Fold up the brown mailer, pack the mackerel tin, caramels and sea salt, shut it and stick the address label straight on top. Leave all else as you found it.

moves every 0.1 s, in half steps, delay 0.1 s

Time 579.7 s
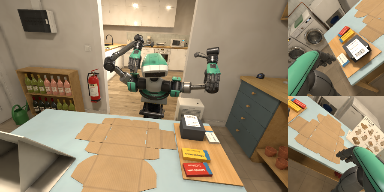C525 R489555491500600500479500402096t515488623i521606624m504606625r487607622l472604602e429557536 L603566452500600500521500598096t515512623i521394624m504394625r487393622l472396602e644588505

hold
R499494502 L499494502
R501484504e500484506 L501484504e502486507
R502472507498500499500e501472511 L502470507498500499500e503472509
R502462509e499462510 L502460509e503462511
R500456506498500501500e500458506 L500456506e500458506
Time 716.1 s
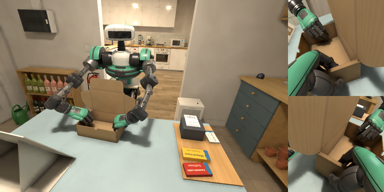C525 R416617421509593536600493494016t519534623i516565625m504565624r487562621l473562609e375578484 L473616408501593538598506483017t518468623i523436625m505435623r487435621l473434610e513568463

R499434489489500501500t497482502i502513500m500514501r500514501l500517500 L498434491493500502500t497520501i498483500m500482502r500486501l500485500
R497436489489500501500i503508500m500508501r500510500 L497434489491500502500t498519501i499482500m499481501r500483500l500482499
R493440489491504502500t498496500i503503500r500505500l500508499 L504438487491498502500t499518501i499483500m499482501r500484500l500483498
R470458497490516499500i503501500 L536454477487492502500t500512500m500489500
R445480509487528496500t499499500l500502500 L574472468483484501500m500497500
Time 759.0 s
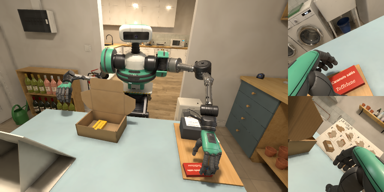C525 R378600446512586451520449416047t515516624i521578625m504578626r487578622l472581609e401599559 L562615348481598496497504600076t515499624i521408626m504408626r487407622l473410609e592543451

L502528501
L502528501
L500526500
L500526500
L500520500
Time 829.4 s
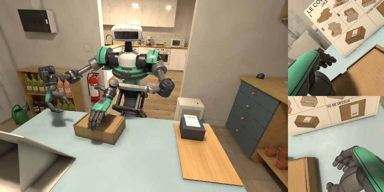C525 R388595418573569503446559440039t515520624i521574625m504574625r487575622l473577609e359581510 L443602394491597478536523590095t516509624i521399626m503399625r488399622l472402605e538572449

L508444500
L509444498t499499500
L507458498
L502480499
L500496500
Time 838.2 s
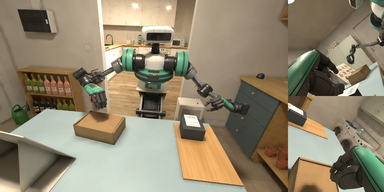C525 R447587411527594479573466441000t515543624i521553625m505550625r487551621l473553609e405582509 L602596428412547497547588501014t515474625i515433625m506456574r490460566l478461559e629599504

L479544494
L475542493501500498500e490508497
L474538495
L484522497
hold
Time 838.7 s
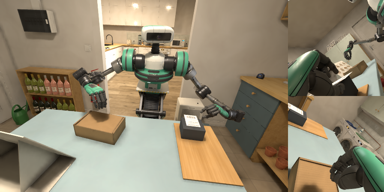C525 R447587411527594479573466441000t515543624i521553625m505550625r487551621l473553609e405582509 L596607427412547497547588501014t515474625i515433625m506456574r490460566l478461559e626601503

L500500500
hold
L498500499
L484500497
L468502495
L462502495
L462500495
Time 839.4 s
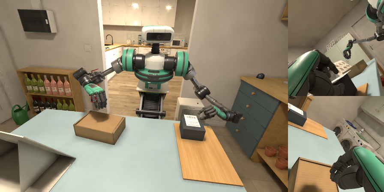C525 R447587411527594479573466441000t515543624i521553625m505550625r487551621l473553609e405582509 L591608426412547497547588501014t515474625i515433625m506456574r490460566l478461559e624603503

L461500497
L463500497
L475500499
hold
hold
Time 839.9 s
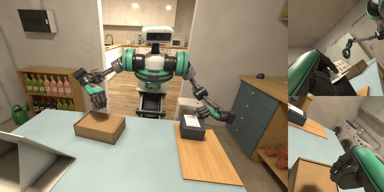C525 R447587411527594479573466441000t515543624i521553625m505550625r487551621l473553609e405582509 L583608425412547497547588501014t515474625i515433625m506456574r490460566l478461559e622605504

hold
hold
hold
L504498499
hold
hold
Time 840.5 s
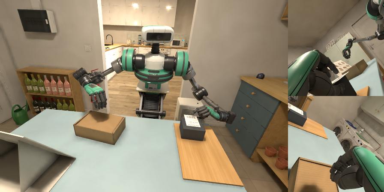C525 R447587411527594479573466441000t515543624i521553625m505550625r487551621l473553609e405582509 L584608425412547497547588501014t515474625i515433625m506456574r490460566l478461559e622605504

hold
Lt500494500i500504500
hold
Lt500494500i500504500
Lt500495500i501504500
Lt500495500i501504500
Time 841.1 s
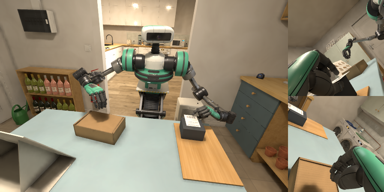C525 R447587411527594479573466441000t515543624i521553625m505550625r487551621l473553609e405582509 L584608425412547497547588501005t515467625i516438625m506457574r490460566l478461559e622605504

Lt499495500i500504500
Lt500495500i500504500
Lt500495500i500504500
Lt500495500i500505500
Lt500496500i501505500
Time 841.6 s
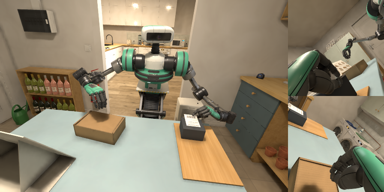C525 R447587411527594479573466441000t515543624i521553625m505550625r487551621l473553609e405582509 L584608425412547497547588501000t515460625i516444626m506457574r490460566l478461559e622605504

Li501505500
Lt500495498i501504498
Lt501487495i502512495m500500497r500500498l501500498
Lt502479491i503519491r500500497
Lt502479491i504521490m500500497r500500497l501499497
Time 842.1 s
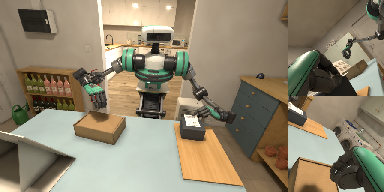C525 R447587411527594479573466441000t515543624i521553625m505550625r487551621l473553609e405582509 L583608425412547497547588501000t515457624i517446626m506456572r490460564l479461558e622605504

Lm500500497r500500497
Lm500500497r500500497l501499498
Lm500500497r500500497l500500498
Lm500500497r500500497l500500498
Lm500500497l500500498
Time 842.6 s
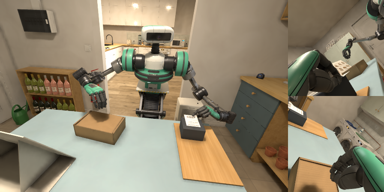C525 R447587411527594479573466441000t515543624i521553625m505550625r487551621l473553609e405582509 L583608425412547497547588501000t515456624i516447625m506456568r490460560l479460554e622605504

L503496505m500500497r500499497l500499498
L503488511e509494511
L504482516m500499497l500499498
L503482518
L503484520r500499499l500499499
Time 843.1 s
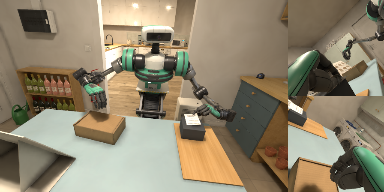C525 R447587411527594479573466441000t515543624i521553625m505550625r487551621l473553609e405582509 L584605428412547497547588502000t514456624i516447625m506455563r490459557l478459551e624604507

L503482518
L501482517
L501482517t504480492r499498499
L502470515
L502446509
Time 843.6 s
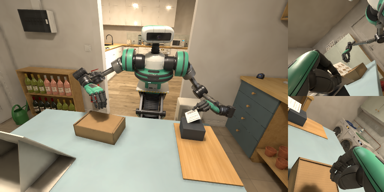C525 R447587411527594479573466441000t515543624i521553625m505550625r487551621l473553609e405582509 L585599432412547497547588501000t515456624i516447625m506455563r490457556l478458551e625603512

L501430504e518486501
L501424504e519484499
L501442502e513488498
L499472502
hold
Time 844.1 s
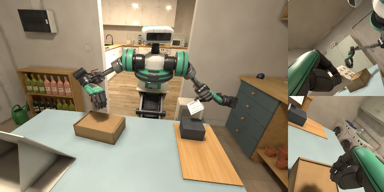C525 R447587411527594479573466441000t515543624i521553625m505550625r487551621l473553609e405582509 L585584433412548497548588501000t515456624i516447625m506455563r490457556l478458551e628600512

L500500500
hold
R480502503503496503500 L476500495499500502500
R444506506505488510500 L435500487501502504500
R416510511508482515500 L406500481501504504500
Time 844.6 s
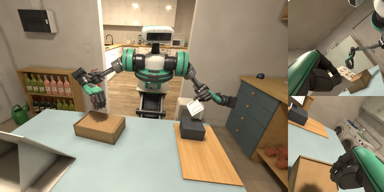C525 R441588412524595482577469444000t515543624i521553625m505550625r487551621l473553609e404581509 L578584432411546498546589501000t515456624i516447625m506455563r490457556l478458551e626602510

R407512510510478515500 L396500478e479516473
R409510511510478515500 L394500479499502502500e479514471
R413508512510480515500 L395500480499502504500e472518467
R433506509509484513500 L397500480498502506500e465520463
R467502505 L398500478501502504500
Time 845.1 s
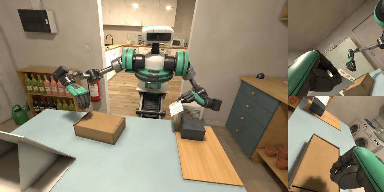C525 R418591415514599493589484457000t515543624i521553625m505550625r487551621l473553609e403574502 L550584426410543501543590500000t515456624i516447625m506455563r490457556l478458551e619606501

L396500478501502504500
R500500500 L395500480499502504500
R500500500 L395500480499502504500
L396500478
L396500478499502502500e447508455
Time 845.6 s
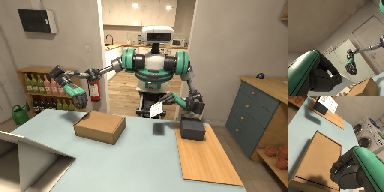C525 R417591415513599494589486458000t515543624i521553625m505550625r487551621l473553609e403574502 L522585421409540504540592499000t515456624i516447625m506455563r490457556l478458551e605611489

L395500480499502504500e443504454
L395500480501502504500
L395500480501502504500
L396500478e431494459
L395500480499502504500e448482451
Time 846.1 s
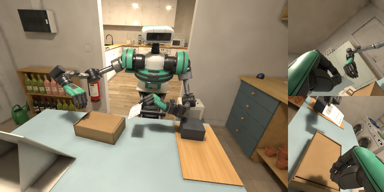C525 R417591415513599494589486457000t515543624i521553625m505550625r487551621l473553609e403574502 L494584415407537507537593498000t515456624i516447625m506455563r490457556l478458551e588611477

L395502480e456472445
L395504480499502502500e443472454
L397508488499502502500e426478468
L397518503499502502500e420482483
L399528518499504502500e430482490
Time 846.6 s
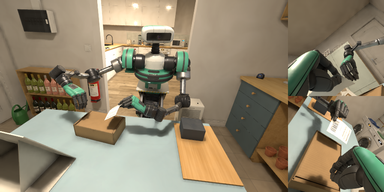C525 R417591415513599494589486457000t515543624i521553625m505550625r487551621l473553609e403574502 L466586412407534510534594496000t515456624i516447625m506455563r490457556l478458551e571604466

L407536531500506500500e448480487
L433542528500504500500e470484489
L469540514e490492493
L493536504e502496494
L502534501e504496493
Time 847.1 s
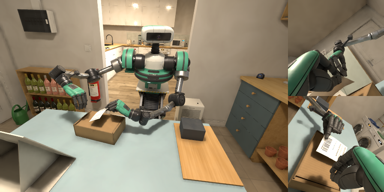C525 R417591415513599494589486457000t515543624i521553625m505550625r487551621l473553609e403574502 L451597417407534513533594495000t515456624i516447625m506455563r490457556l478458551e563601464

L502532501e502494494
L502534501501500498500e500496494
L500528500e499496496
hold
hold
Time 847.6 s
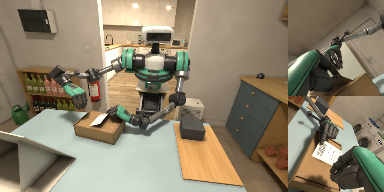C525 R417591415513599494589486457000t515543624i521553625m505550625r487551621l473553609e403574502 L451604417407534513534594496000t515456624i516447625m506455563r490457556l478458551e563600462

Lt505480491i504519491
hold
hold
hold
R502500501
hold
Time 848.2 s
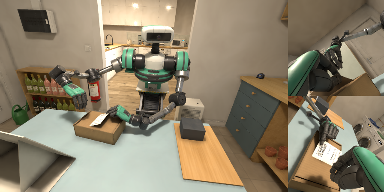C525 R417591415513599494589486457000t515543624i521553625m505550625r487551621l473553609e403574502 L451604417407534513534594495000t515456624i516447625m506455563r490457556l478458551e563600462

hold
R500498500
hold
R507500498
R541506489
R575514478
R593518473
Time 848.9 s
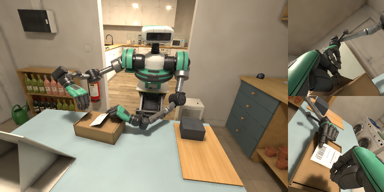C525 R425593413513599494589486457000t515543624i521553625m505550625r487551621l473553609e404576500 L451604417407534513534594495000t515456624i516447625m506455563r490457556l478458551e563600462

R593520473
R579534480500500500500
R559548484
R534542491
R511528497
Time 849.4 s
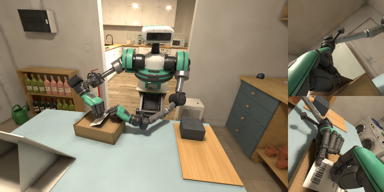C525 R444602407513599495589486458000t515543624i521553625m505550625r487551621l473553609e409583496 L451604417407534513534594495000t515456624i516447625m506455563r490457556l478458551e563600462

R500518500
R499516502
R499512502
hold
Rt501509497i499494498m500498499
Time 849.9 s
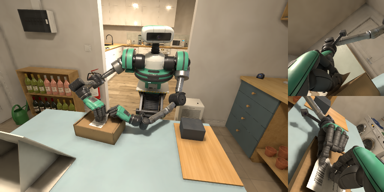C525 R444605407513599494589486457000t515543624i521553625m505550625r487551621l473553609e410584497 L451604417407535513534594496000t517456624i516447625m506455563r490457556l478458551e563600462

Rt501511497i499493498m500497499
Rt501511496m500497498 Lt502480491
R500506500t501512495i499492497 L500500500
R500512500t502513495m500497498 L499500498
R499514502t502514494i499491496m500496498 Le500494492
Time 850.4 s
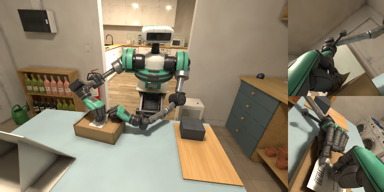C525 R444606407513599494589486458000t515545623i521553625m504550625r487551621l473553609e410584497 L451604416407535513534594496000t517457624i516447625m506455563r490457556l478458551e563599462

R499514502t502515494
R500518500i500490496 Lt500479490
R500520500t502516493i500489496m500495498
hold
Rt502515493
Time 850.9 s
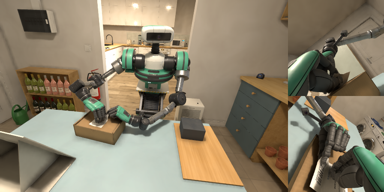C525 R443607407513599493589485457000t515547623i522554626m504549625r487551621l473553609e410584498 L451605416407535513535594496000t518458624i516447625m506455563r490457556l478458551e563599462

hold
hold
Lt499478491
Lt499489496i502510496
R501518502 L500492500t500500499i500501500
L500492500t500501500i500499500
